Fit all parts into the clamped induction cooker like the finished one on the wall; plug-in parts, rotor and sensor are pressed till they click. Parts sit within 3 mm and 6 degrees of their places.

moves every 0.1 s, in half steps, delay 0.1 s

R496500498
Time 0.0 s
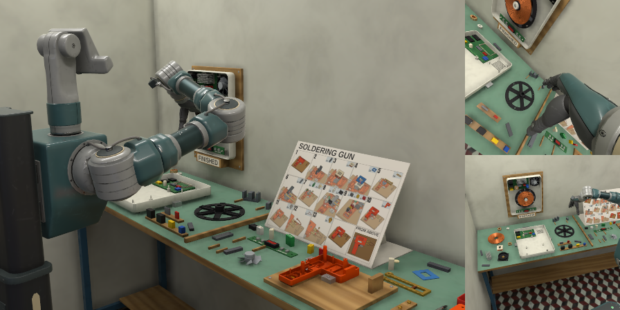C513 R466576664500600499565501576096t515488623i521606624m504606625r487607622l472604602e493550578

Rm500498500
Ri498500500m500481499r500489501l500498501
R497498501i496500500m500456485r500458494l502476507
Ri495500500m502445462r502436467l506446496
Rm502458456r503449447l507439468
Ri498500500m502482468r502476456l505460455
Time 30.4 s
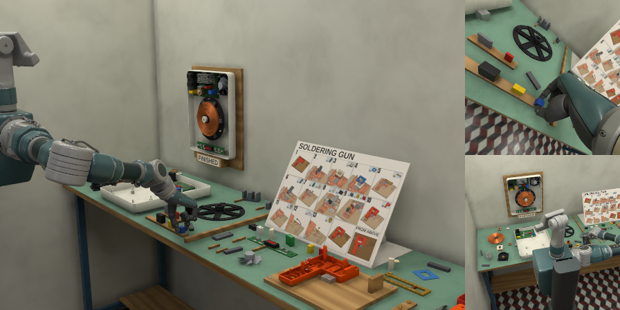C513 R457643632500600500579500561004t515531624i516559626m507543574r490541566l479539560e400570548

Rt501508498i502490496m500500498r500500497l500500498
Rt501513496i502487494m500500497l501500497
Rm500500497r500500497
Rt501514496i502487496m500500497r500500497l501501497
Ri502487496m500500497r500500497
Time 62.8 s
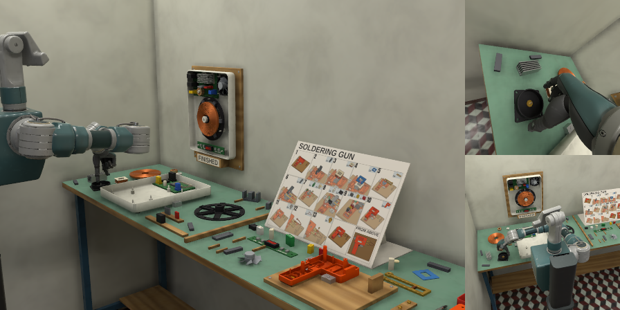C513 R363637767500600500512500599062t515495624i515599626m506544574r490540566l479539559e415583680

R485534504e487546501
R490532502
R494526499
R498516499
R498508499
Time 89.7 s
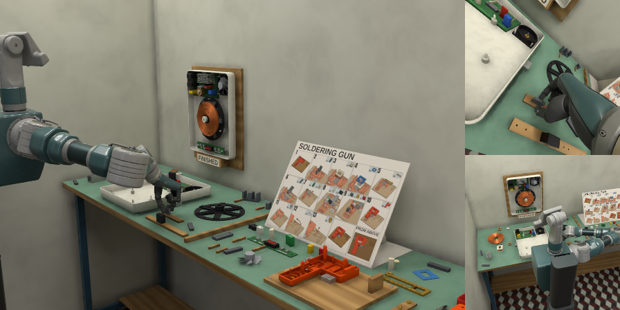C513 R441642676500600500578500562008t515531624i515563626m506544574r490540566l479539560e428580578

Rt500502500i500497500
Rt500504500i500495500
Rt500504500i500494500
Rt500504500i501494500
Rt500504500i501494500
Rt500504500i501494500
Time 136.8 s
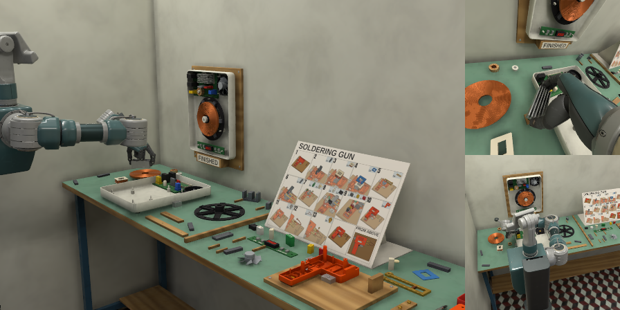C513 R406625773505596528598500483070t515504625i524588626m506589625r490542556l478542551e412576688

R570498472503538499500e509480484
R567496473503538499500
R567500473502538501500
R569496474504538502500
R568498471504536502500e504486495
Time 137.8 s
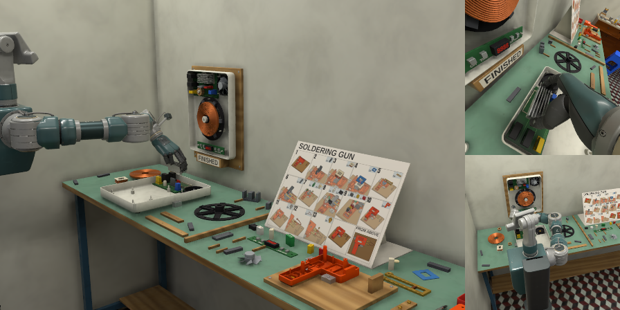C513 R444627759521595524567504425070t515504625i524588626m506589625r490542556l478542551e414573684

R519544491501512498500
R503534497
R496518500
R497506501500500500500
R497498501
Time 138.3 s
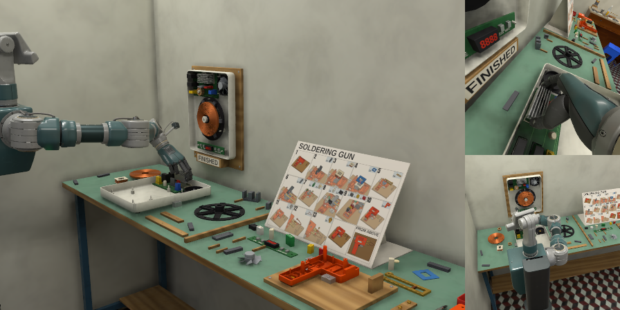C513 R447635758523594524562504422070t515504625i524588626m506589625r490542556l478542551e414577685

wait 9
Rt503537495r500501499
hold
hold
R494502499505500498500
R491508500511500496500
R494512499509500495500
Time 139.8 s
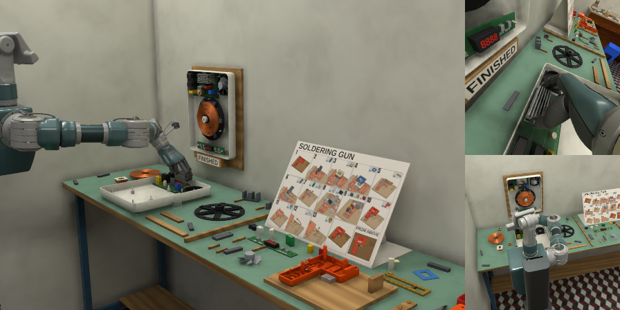C513 R446636758523594526562506422070t515504625i524588626m506589625r490543556l478542551e414578684

R496514500
R497510501
R497506501
R499500497
R500498496
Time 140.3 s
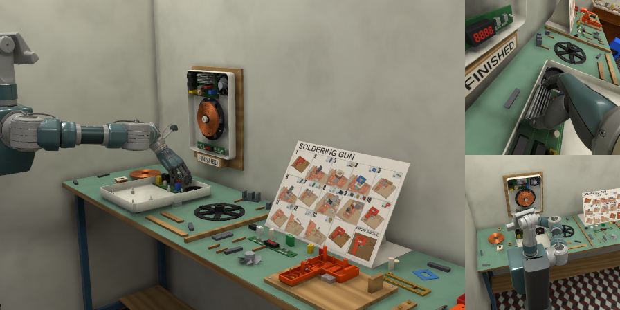C513 R446639758525593528563507422070t515504625i524588626m506589625r490543556l478542551e414580683

R500498496
R499500497498500499500
R497500501495502496500
R495500502492502494500
R496500500
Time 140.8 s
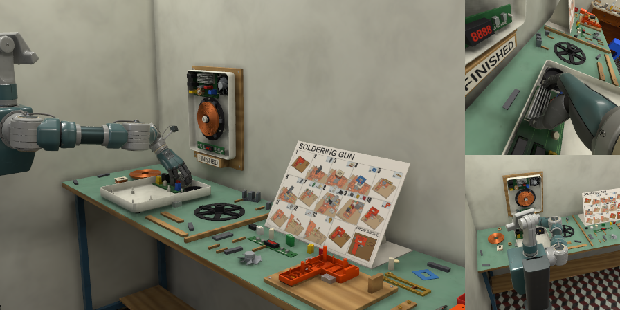C513 R446639758527593526562504422070t516504625i524588626m506588625r490543556l478542551e414580685

R494500499
R493500497
R492500499499500502500
R497500501495500506500
R500500504491500509500
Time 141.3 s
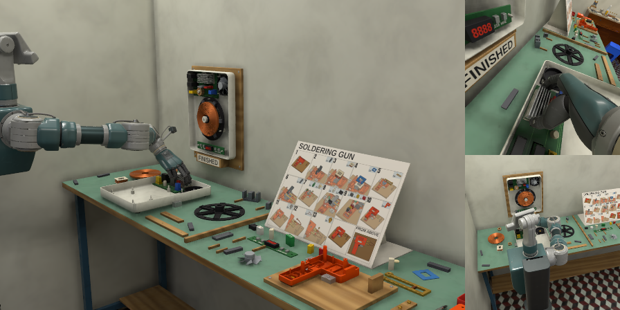C513 R445639758527593524562503422070t516504625i524588626m507588625r490543556l478542551e413580686

R500500504491500511500
R501500503491500511500
R499500502
hold
hold
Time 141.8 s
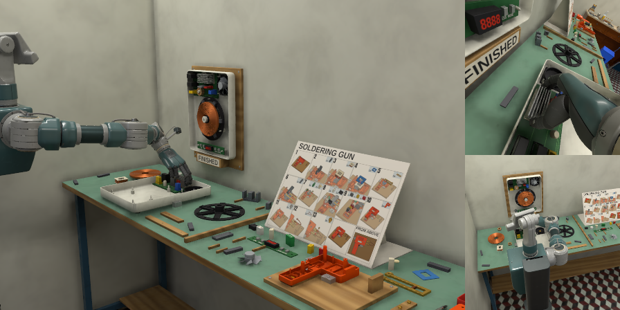C513 R446640758519597517562502422070t516504625i524588626m507588625r490543556l478542551e411579689

Rt501519499i499490500m499491499
Rt499500500i500500501m500499500
Rt500499500i500501500m500501500
Rt500499500i500502500m500502500
Rt500499500m500502500
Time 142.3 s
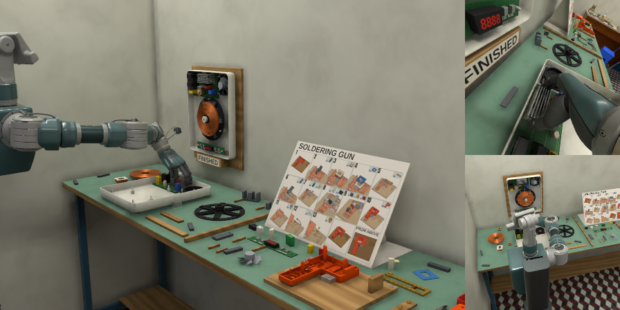C513 R446640758519597518562502422074t515501624i524590626m506590625r490543556l478542551e412579689

Rt500498500i500503500m500503500
Rt500495500i500505500m500506500r500499504l500499503
Rt500497500m500505500r500499503
Rr500498507l501498506
Ri499501500r500499504l500499503
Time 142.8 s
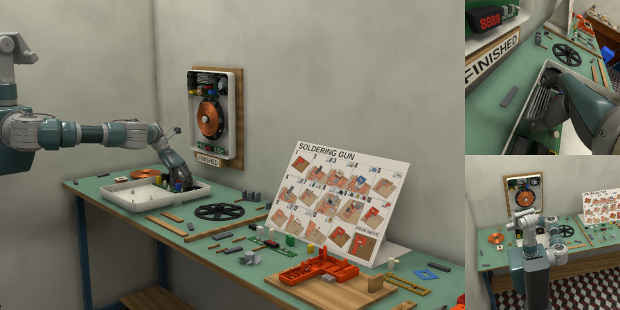C513 R446640758519597518562502422084t515497624i524595626m507596625r490541560l478541554e412579689

Rl500500503
Rr500500502l500500502
Rr500500502
Rr500500502
Rr500500502l501500501
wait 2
R498480499t500506500i500496500m500494500l500499501
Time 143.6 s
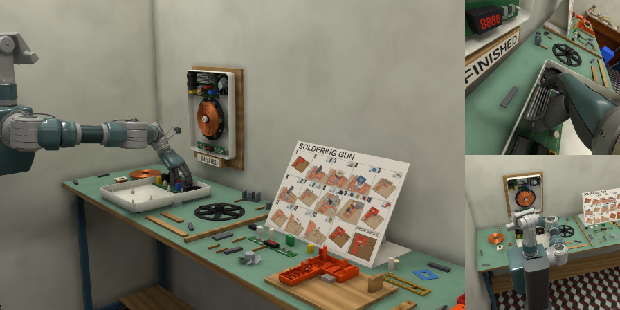C513 R446640758519597518562502422084t515497624i523596626m507596625r490541565l479540559e412579689

R498460499t500511500i500490500m500489500
R497442501t500512500i500490500m500488500
R498440499t500498500i500490500m500488500
R497448501i500490500m500488500
R496464498i500490500m500488500
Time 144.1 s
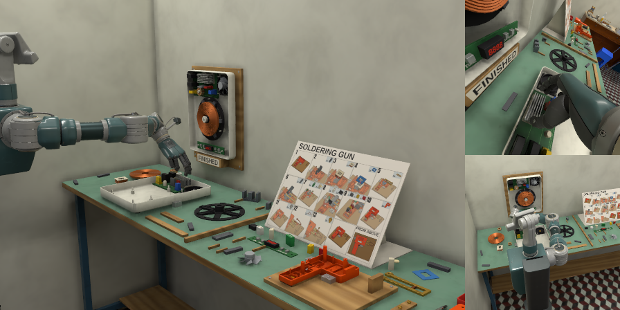C513 R446627758519597518562502422063t515503625i523582626m506580625r490541565l478539560e413573688

R496482500i500489500m500489500
Ri500494500m500495500
Ri500494500m500497500
Rt500509500i500496499m500497499l501500499
Rt500502500i500497500m500499500l501500500
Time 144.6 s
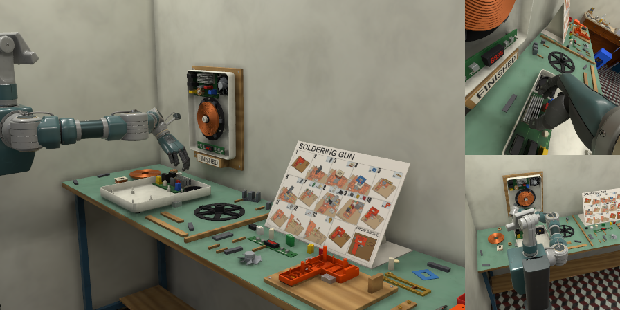C513 R446625758519597518562502422053t515502625i523570626m506569625r490541565l478539559e413572688

Rt500506500 B500497500
Rt500509500 B499492500
Rt500512500 B498484500
Rt500513500 B497475500
Rt500513500 B496467500
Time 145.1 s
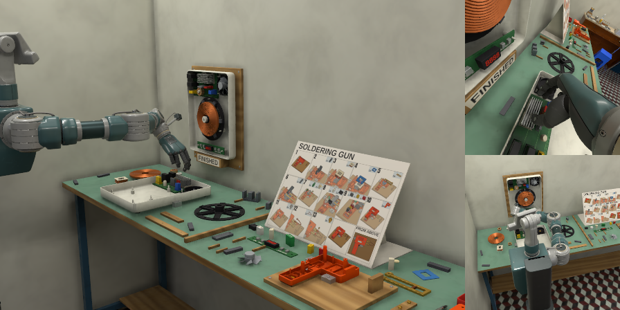C513 R449625754519597517562502422038t515516625i523569626m506569625r490541566l479539559e416572683

Rt500513498i500494498m500494498r500500499l500500499 B496461499
Rt500502500i500500499m499500500r500500501l500500501 B495455499
Rt500503499i500499500m500499500l500500501 B494450499
Rt500499501i500503501m500503501 B494446500
B493443499
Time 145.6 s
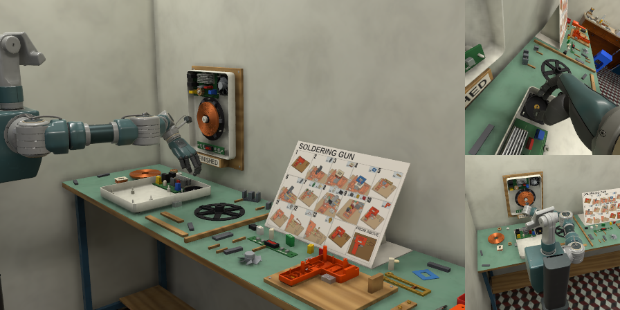C513 R462625732519597518562502421027t515525624i523567625m506567625r490541566l479539560e429572662

Rl500500499 B493441499
B493441499
B494441500
B493442500
B493445500
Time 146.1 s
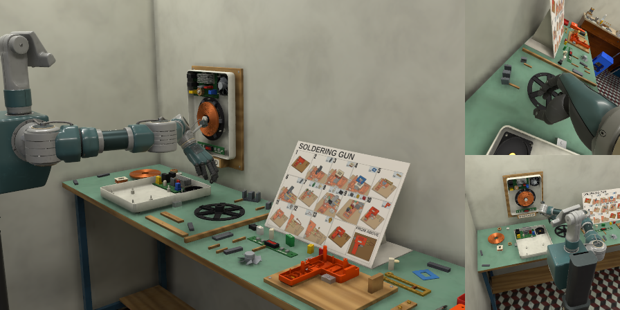C513 R479625706519597518562502421029t515525625i523568625m506569625r490541566l478539559e445572636

B494449499
B495454499
B496460499
B496466500
R497498501 B497473500
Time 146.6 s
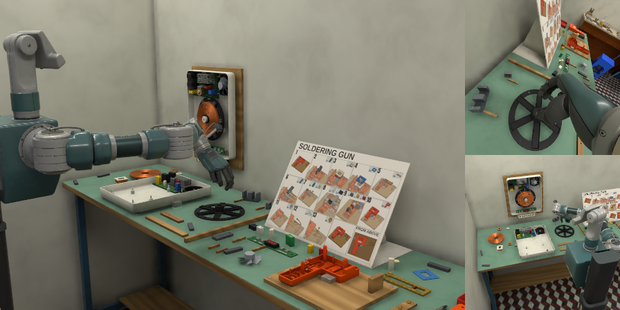C513 R491625685519597518561502421029t515525625i523568625m506569625r490541566l478539559e457572616

B498481500
B499489500
hold
hold
hold
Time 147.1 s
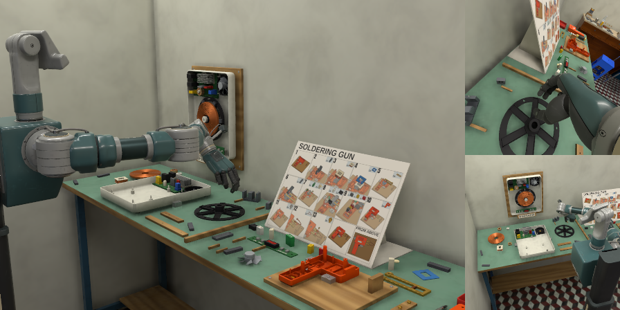C513 R494625681519597517562502421029t515525625i523568625m506569625r490541566l478539559e460572611

hold
hold
hold
hold
hold
R502498486498492499500
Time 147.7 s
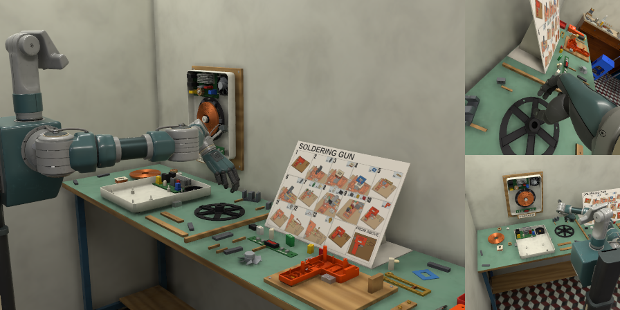C513 R494625681519597518561502421029t515525625i523568625m506569625r490541566l478539559e460572611

R509500471498484499500
R517500453496474500500
R521498444494468499500
R523498438494464499500
R522500437493464501500
